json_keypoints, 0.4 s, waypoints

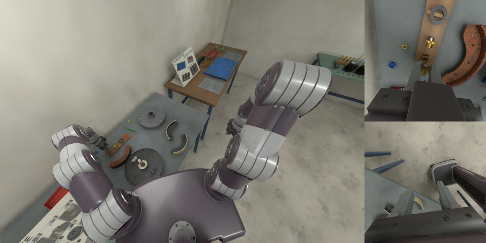R 261 -360 311, 0 0 -100, -100 8 0, 54. L 500 432 79, 1 0 -100, -66 -75 0, 22. Base. Camera 13 -18 913, 57 -15 -81, -25 -97 0
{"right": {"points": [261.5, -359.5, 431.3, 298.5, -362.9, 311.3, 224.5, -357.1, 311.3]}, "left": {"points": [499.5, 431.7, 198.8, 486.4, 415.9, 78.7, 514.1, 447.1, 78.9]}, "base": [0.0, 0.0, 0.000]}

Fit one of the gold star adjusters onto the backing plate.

{"right": {"points": [261.7, -359.1, 431.4, 298.7, -362.4, 311.5, 224.8, -356.7, 311.4]}, "left": {"points": [448.2, 397.0, 209.5, 451.9, 387.9, 89.0, 460.8, 414.7, 90.6]}, "base": [0.1, -0.1, 0.000]}
